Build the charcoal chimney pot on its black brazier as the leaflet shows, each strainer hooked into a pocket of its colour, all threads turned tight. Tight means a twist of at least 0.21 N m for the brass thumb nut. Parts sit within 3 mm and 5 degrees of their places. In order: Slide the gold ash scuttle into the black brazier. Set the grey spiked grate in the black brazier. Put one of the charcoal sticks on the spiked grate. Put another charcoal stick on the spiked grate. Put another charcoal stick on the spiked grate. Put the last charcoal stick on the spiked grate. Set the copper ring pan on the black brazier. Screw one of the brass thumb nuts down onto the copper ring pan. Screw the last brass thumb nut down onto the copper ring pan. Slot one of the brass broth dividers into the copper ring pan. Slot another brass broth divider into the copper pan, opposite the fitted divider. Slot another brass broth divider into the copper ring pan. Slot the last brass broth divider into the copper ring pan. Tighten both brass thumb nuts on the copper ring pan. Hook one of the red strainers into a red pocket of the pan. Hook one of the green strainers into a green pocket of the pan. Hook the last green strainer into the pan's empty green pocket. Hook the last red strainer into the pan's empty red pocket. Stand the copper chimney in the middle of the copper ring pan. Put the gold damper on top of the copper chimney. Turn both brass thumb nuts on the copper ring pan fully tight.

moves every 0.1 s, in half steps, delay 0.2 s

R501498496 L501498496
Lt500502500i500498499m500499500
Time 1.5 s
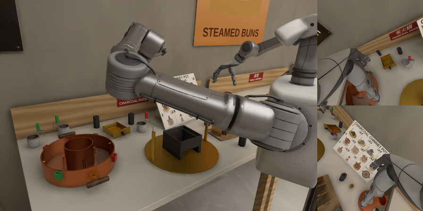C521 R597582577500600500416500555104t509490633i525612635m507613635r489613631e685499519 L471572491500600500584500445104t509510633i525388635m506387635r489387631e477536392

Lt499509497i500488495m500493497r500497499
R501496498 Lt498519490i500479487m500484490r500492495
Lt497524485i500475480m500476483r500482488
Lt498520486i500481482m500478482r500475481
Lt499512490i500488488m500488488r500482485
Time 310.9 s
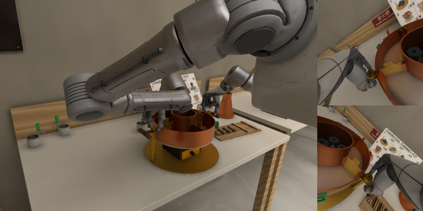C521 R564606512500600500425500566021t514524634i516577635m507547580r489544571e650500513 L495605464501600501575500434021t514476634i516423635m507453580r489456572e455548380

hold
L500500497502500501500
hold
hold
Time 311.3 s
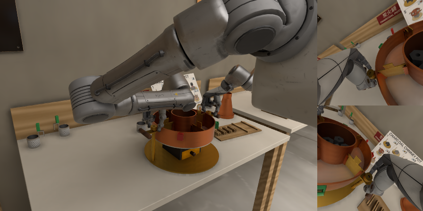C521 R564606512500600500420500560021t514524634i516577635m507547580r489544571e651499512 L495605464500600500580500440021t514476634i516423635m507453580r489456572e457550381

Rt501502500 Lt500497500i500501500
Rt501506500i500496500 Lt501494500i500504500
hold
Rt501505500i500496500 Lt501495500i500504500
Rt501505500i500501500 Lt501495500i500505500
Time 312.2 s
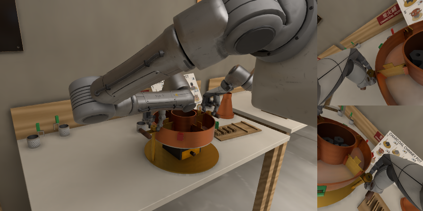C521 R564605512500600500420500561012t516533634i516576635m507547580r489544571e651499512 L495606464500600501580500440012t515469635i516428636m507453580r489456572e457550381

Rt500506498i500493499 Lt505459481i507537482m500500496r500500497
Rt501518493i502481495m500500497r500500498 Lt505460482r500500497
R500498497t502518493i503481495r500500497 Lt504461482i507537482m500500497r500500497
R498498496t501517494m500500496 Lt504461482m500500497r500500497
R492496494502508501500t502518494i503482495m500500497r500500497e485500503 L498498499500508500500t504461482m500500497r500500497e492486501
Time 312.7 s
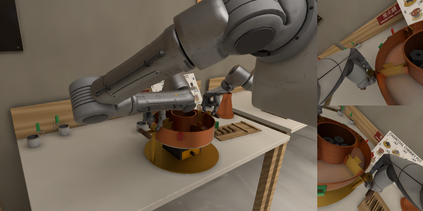C521 R564606512500600500420500561008t516536634i516574635m507547580r489544570e651499512 L495606464500600501580500440009t516467634i516430635m507453576r489456568e457550381

R488496493502518501500t502522492i503478493m500500497r500500497 L498498499500518500500t505461482m500500497r500499497
R488496493502530501500t503527489i503475491m500500497 L498498499500532500500t505461482m500500497r500499497
R489496494500540500500t504532486i504472490m500500497r500501497 L498498499501544498500t504461482m500500497r500499497
R491496493500548500500t504536484i504470488m500500497r500501497e462520506 L497498498501550498500t504461482m500500497
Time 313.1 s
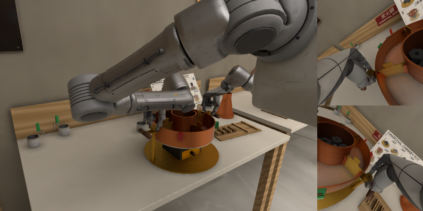C521 R564606512500600500424500565009t516535634i517572635m507547575r489544566e650500513 L495606464500600500577500436009t516467634i516430635m507453573r489456564e455548381

R492496494500550500500t505540480i504467485m500500497e455520506 L495498496500552500500t505461482m500499497r500499498
R491496493500548500500t506541480i502466485m500500497r500501497e458518505 L494498495500550500500t505461482
R492496494500544500500t506541480m500500497e462520503 L491498495501544498500t504462482m500499499r500499499
R494496495503532500500t506540481m500501498r500501498e472512503 L489498494501530498500t504462482i506535483
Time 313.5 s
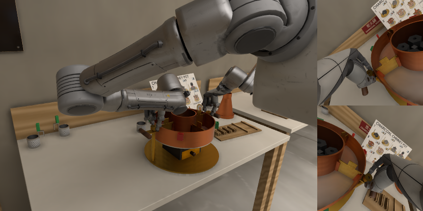C521 R563606512500600500449500586008t516535634i521571635m507547572r489545563e644503514 L496606464500600500551500414008t516466634i517432635m507453569r489455561e450542376

R489496494503518500500t505539481i505467485m500501498r500501499e480510502 L488498496500516500500t504462482
Rt505538481i506467484m500501499e486504502 L490498497500508500500t504462482
Rt505539481 Lt504462482
Rt505539481 Lt504462482
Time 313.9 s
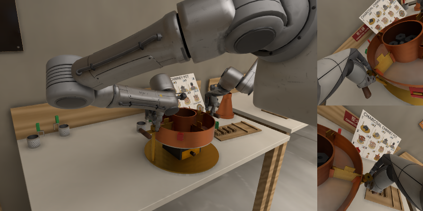C521 R564606512500600500470500595007t516535634i517569634m507548568r489546560e640506514 L496606464500600500531500405008t516466634i517432635m507452568r489454560e447537372

Rt504539481i506468485 Lt504462482
R497498498500500500500t504539481 L497500498500500500500t504462482
Rt504539481 Lt504462482
R495498496t504538481 Lt504463482
Rt504538481 Lt504463482
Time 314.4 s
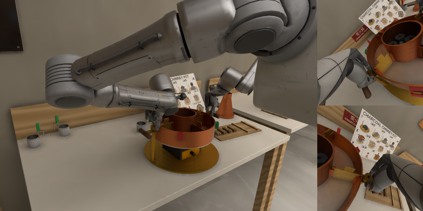C521 R564606512500600500470500595007t516536634i517569634m507548568r489547560e640506514 L496606464501600501531500405007t516465634i517432635m507452568r489454560e447537372

Rt504538481 Lt504463482
R500498497500500500500t504538481 L500498497500500500500t504463483
Rt504538481 Lt504463483
Rt503537482 Lt504463483
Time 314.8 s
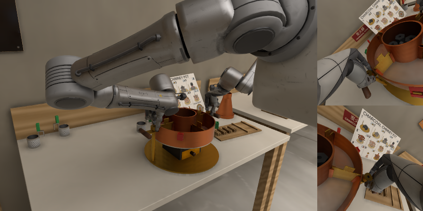C521 R564606512500600500470500595007t516536634i517569634m507548568r489547560e640506514 L496606464501600501531500405007t516465634i517431635m507452568r489454560e447538372

Rt503537482 Lt504463482
R500498497t503537482 L500498497500500500500t504463482
Rt503537482 Lt504463482
Rt503537482 Lt504463483
Rt503537482 Lt504463483
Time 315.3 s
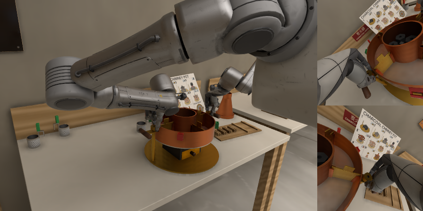C521 R564606512500600500470500595006t516537634i518569634m507548568r489547560e641506514 L496606464501600501532501405007t516465634i517431635m507452568r489454560e447538373

Rt502532486i504471488 Lt503468487i506531486
Rt501514495i502487496 Lt501486496i502514496
Rt500499500i499500500 Lt500501500i501500500
Ri499500500 Li500499500
Ri499500500
Rt500500499i500500499 Lt500500499i500500499
Rt500499500i500502500 Lt500501500i501499500
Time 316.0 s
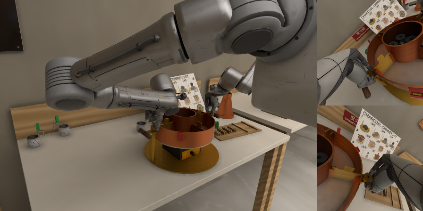C521 R564606512500600500470500595009t516534634i518571635m507548568r489547560e641506514 L496606464501600501532501405010t516467634i517429635m507452568r489454560e447538373

Rt499493500i500506500m500499502r500499502 Lt499507500i501494500m500501502r500501502
Rt498489500i499509501m500499506r500499505 Lt498509500i500492500m500501506r500501506
Rt499491500i499507501m500498508r500499506 Lt499509500i500491500m500502508r500501506
Rt499496500i499503500m500499508r500499506 Lt499503500i499493500m500501508r500501506
Ri500499500m499500506r500499505 Li500495501m500500506r500501505
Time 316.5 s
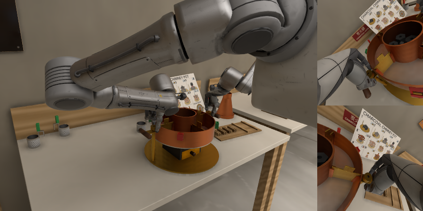C521 R564606511500600500470500595018t515528634i517577635m507547570r489546562e641506514 L496606464501600501532500405018t515473634i517424635m507453570r489455563e447538373

Ri500498500m499501504r500498505 Lr500501504
Ri500497500 Lm500499502r500501503
Lt500499500i500500501
Li500501500
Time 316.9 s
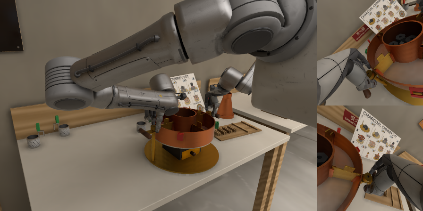C521 R564606511500600500470500595023t514524634i517579635m506547579r489544570e641506514 L496606464501600501532500405024t514476634i516418636m507453579r489456570e447538373

Rm500500501
Rt500501500 Li500503499
R494496498t500506499i500495499m500500499r500500499 L496498499500502500500t500498500i500505499
R487496497500502503500t500501500i500499500m500501500r501500500 L490498497499506502500t501489498i502514498m500500498r500499498
R488496496t500499500 Lt502479495i503522495m500500496r500500497
Ri499502501m500500501r500500501 Lt502477493i503523493r500500497
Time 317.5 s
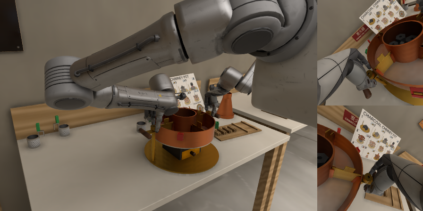C521 R564606512500600500470500595020t514526634i517577635m506547580r489543571e640506514 L496606464501600501532500405022t514475634i516420635m507453580r489457571e447538372

Lt499508501i499492501m499500502r500500502
R503496500 L500494500t498510502i498490502m500500502
R501478498 L498476499t498511501i498489502m500500502
R501458498501496498500 L500460497500504500500t499505501i499495501m500500502
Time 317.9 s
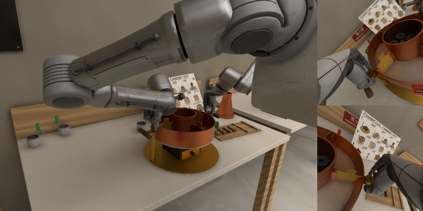C521 R562605511499600500471500596022t514525634i516578636m507547580r489543572e639506514 L495606464500600500530500404014t515471633i517428634m507453578r489457570e446537372

R502452497504486501500 L500456497500518500500t500499500i500501500
R504456498508474503500e524466498 L500464497500530500500
R507460498509468505500 L496466499500536500500
R507460501509464505500 L493466499500538500500
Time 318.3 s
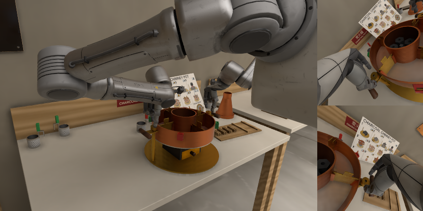C521 R563598511499600502464498593022t514525634i516578636m507547580r489543572e642502514 L494598464500600500521500402024t514477635i516421636m507453580r489456571e444532372

R509460502506464505500 L488466499500538500500e481432495
R510458503506464505500 L484468498500538500500e482428496
R512458504508464506500 L480472497498540499500e485430493
R514458505507464508500 L475480496498540499500e492436501
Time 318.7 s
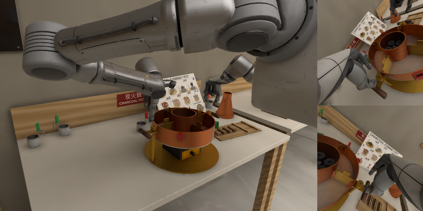C521 R564589512495600507442491581022t514525634i516578636m507547580r489543572e651495512 L493592464500600500494500400022t514476634i516422636m507453580r489456571e440520370

R517460508505464509500 L474494498498538499500e495440509
R518462509505464509500 L474506498500534500500e499448517
R520464510505466509500 L484510498500526500500
R521466512505466509500 L492510497500518500500
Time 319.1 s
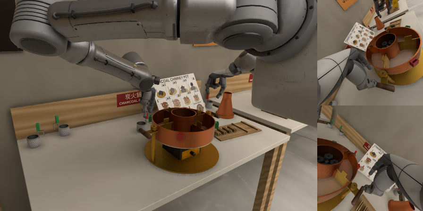C521 R566582514488599510425484565022t514525634i516578636m507547580r489543572e664488508 L488589464500600499469499405022t514476634i516422636m507453580r489456571e438506369

R523466513504464508500
R525468514503464510500 L500502497
R526470515503466510500 L501498498500500500500
R528474517503466510500
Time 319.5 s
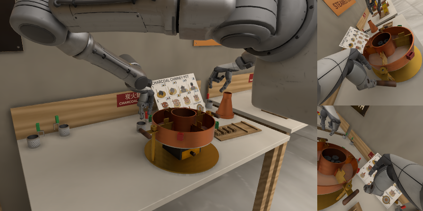C521 R570574517478597510411476539022t514525634i516578636m507547580r489543572e677485501 L486591464500600500456500410022t514476634i516422636m507453580r489456571e438501371

R528478519501466508500
R531482522499468507500
R533482523500468510500
R533484523499466512500
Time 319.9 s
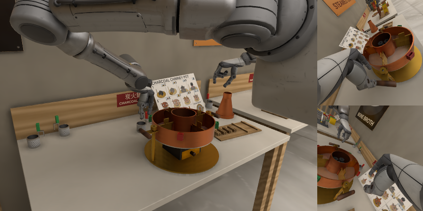C521 R576569520471596506406470515022t514525634i516578636m507547580r489543572e689492494 L486591464500600500456499410022t514476634i516422636m507453580r489456571e438501372

R532488525499464512500
R532492525500464510500
R530498523500466510500
R530506521498468509500
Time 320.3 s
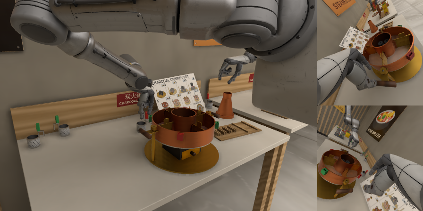C521 R582566525464593498407464494022t514525634i516578636m507547580r489543572e694501490 L486591464500600500456499410022t514476634i516422636m507453580r489456571e438501372

R520512513497474508500
R511512506496482505500
R503508500499488502500
hold
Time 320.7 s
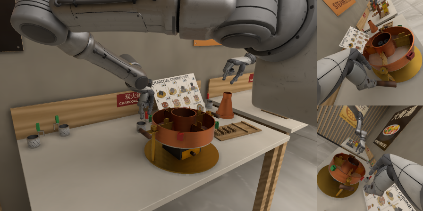C521 R588567530459590488414457472022t514525634i516578636m507547580r489543572e691507492 L486591464500600499456499410022t514476634i516422636m507453580r489456571e438501372

hold
hold
hold
hold
hold
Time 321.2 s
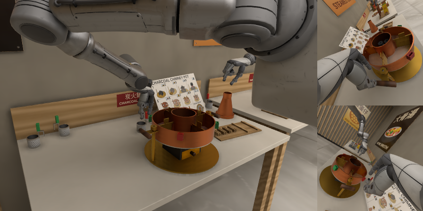C521 R588568530459590486415457469022t514525634i516578636m507547580r489543572e690509493 L486591464500600499456499410022t514476634i516422636m507453580r489456571e438501372

R497498498 L498500496
hold
R498498496
hold
hold
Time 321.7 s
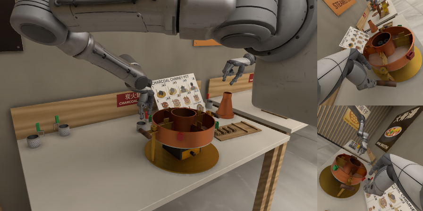C521 R588568530459590486415457469022t514525634i516578636m507547580r489543572e689509493 L486591464500600499456499410022t514476634i516422636m507453580r489456571e438501371

B501501499
B506505492
B515512481
L496500499 B524521468
B533528458
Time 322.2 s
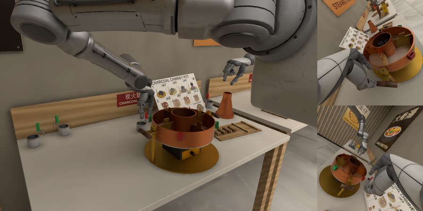C521 R589568530459590487415457471022t514525634i516578636m507547580r489543572e689509493 L486591466499600500454499411022t514476634i516422636m507453580r489456571e437501373

B540533449
B547536441
B550539435
B552540433
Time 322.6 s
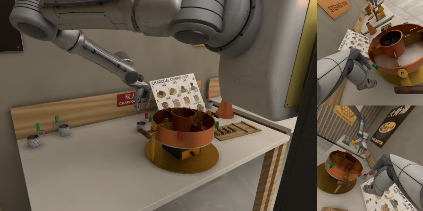C521 R591568535458590492411457482022t514525634i516578636m507547580r489543572e687509486 L480591485500600500443500418022t514476634i516422636m507453580r489456571e423500396

B552541433
B551540435
B547537440
B542533447
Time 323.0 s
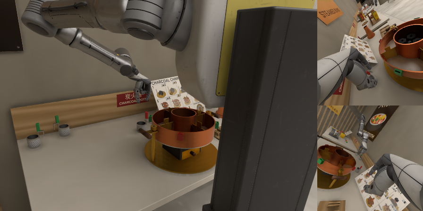C521 R598568541457590501410457500022t514525634i516578636m507547580r489543572e682509474 L480591514500600500428499431022t514476634i516422636m507453580r489456571e406501438

B534528455
B526521466
B517514478
B507506490
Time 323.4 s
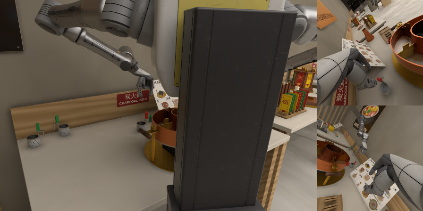C521 R602568546458590506410457512022t514525634i516578636m507547580r489543572e676509465 L482592534500600499419499441022t514476634i516422636m507453580r489456571e397500474

hold
hold
hold
hold
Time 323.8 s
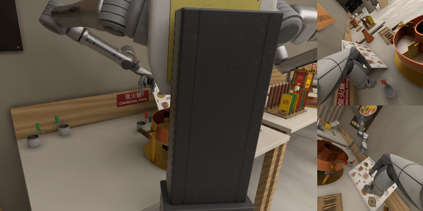C521 R605568546458590508411457516022t514525634i516578636m507547580r489543572e675508463 L483591540500600500417499445022t514476634i516422636m507453580r489456571e396501483

hold
hold
hold
hold
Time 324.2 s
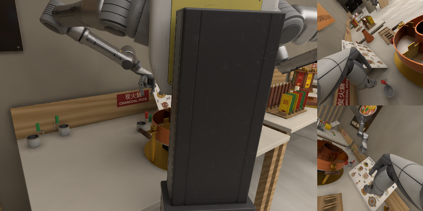C521 R605568546458590508411457516022t514525634i516578636m507547580r489543572e675509463 L484591540499600500417499444022t514476634i516422636m507453580r489456571e397501483

hold
hold
L497488500500508500500t501496500i500504500
L496482502500516500500t501495500i500506500
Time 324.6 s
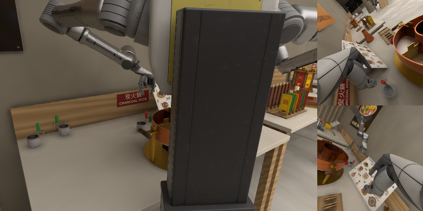C521 R605568546458590508411457516022t514525634i516578636m507547580r489543572e675509463 L484591540499600500417499444022t514476634i516422636m507453580r489456571e397501483

L494506501500524500500t500496499i500504499
L494534501500530500500t501484496i502516496m500500498r500500498
L496540502500528500500t500497499i500504499m500499500r500501500
L496532502500520500500t501488497i502512497m500500498r500500498e565452550
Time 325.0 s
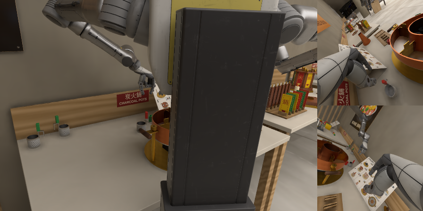C521 R605568546458590508411457516022t514525634i516578636m507547580r489543572e675509463 L483590540500600500411500454016t515472634i516426636m507453580r489456571e399494486

L496528499500518500500t499507502i499493502m500500501r500500501e563462546
L498530496500514500500e558476540
L502534494500508500500e541504529
L501536493e515530514
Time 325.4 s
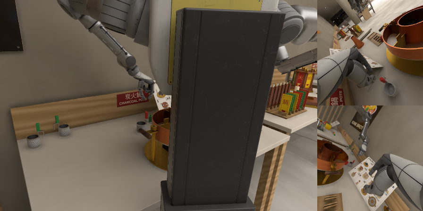C521 R605568546458590508411457516022t514525634i516578636m507547580r489543572e675509463 L482599541500600500404500471005t516465633i518434634m507453579r489456570e411485495

L498524496e502526504
L498514496e500520503
L501506496
L501502496
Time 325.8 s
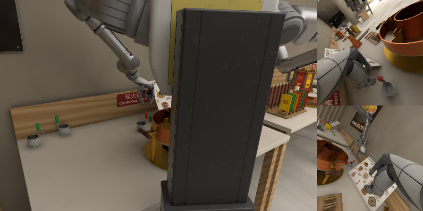C521 R605568546458590508411457516022t514525634i516578636m507547580r489543572e675509463 L483605541500600500404500473013t515470634i517428635m507453580r489456571e416487499

hold
hold
hold
hold
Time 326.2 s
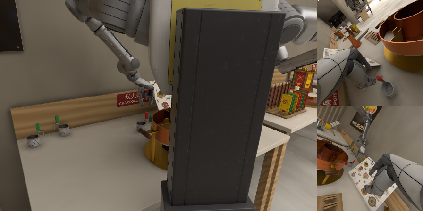C521 R605568546458590508411457516022t514525634i516578636m507547580r489543572e675509463 L483606541500600500404500473013t515470634i517428635m507453580r489456571e416488500

hold
L501498496
L502498494
hold
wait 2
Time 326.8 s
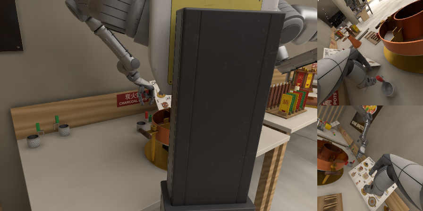C521 R605568546458590508411457516022t514525634i516578636m507547580r489543572e675509463 L483606541500600500404500473013t515470634i517428635m507453580r489456571e417487500

L500522497
L500544497
L500554497
L501550498
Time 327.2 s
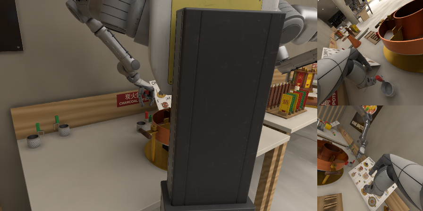C521 R605568546458590508411457516022t514525634i516578636m507547580r489543572e675509463 L483608541500600500404500473013t515470634i517428635m507453580r489456571e417489500

L500544497
L500536497
L498520496
L500506497
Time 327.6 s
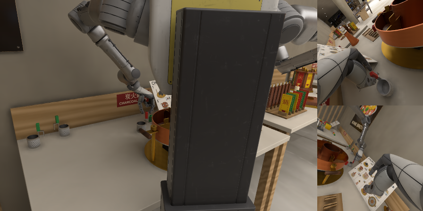C521 R605568546458590508411457516022t514525634i516578636m507547580r489543572e675509463 L483620541500600499404500473013t515470634i517428635m507453580r489456571e418499501

hold
hold
Lt500498500i499501500
Lt501494500i500504500
